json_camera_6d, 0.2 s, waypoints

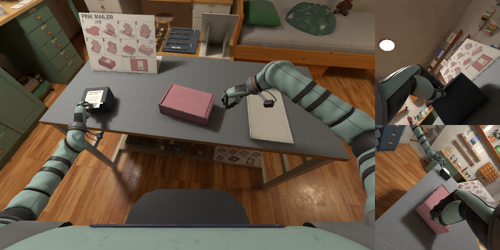R 163 -74 608, -7 53 85, -96 -25 8, 0, tips 12 35 104, 18 42 105, 3 43 105. L -454 -85 708, -10 -42 90, 6 90 42, 2, tips 13 -31 106, 18 -46 106, 4 -47 106. Base. Head 0 55. Camera 626, 0 -55 -84
{"right": {"position": [0.163, -0.074, 0.608], "rotation": [-0.257, 0.809, -0.528, -0.964, -0.254, 0.081], "gripper": 0.000, "thumb": [0.012, 0.035, 0.104], "index": [0.018, 0.042, 0.105], "middle": [0.003, 0.043, 0.105]}, "left": {"position": [-0.454, -0.085, 0.708], "rotation": [0.993, -0.101, 0.066, 0.063, 0.903, 0.425], "gripper": 0.002, "thumb": [0.013, -0.031, 0.106], "index": [0.018, -0.046, 0.106], "middle": [0.004, -0.047, 0.106]}, "base": [0.000, 0.000, 0.000], "head": [0.002, 0.959]}

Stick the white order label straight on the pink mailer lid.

{"right": {"position": [0.163, -0.074, 0.608], "rotation": [-0.257, 0.808, -0.529, -0.964, -0.253, 0.082], "gripper": 0.000, "thumb": [0.013, 0.038, 0.103], "index": [0.018, 0.039, 0.105], "middle": [0.004, 0.042, 0.105]}, "left": {"position": [-0.454, -0.085, 0.709], "rotation": [0.993, -0.101, 0.066, 0.064, 0.904, 0.423], "gripper": 0.000, "thumb": [0.015, -0.054, 0.095], "index": [0.017, -0.033, 0.099], "middle": [0.004, -0.037, 0.101]}, "base": [0.000, 0.000, 0.000], "head": [0.001, 0.959]}
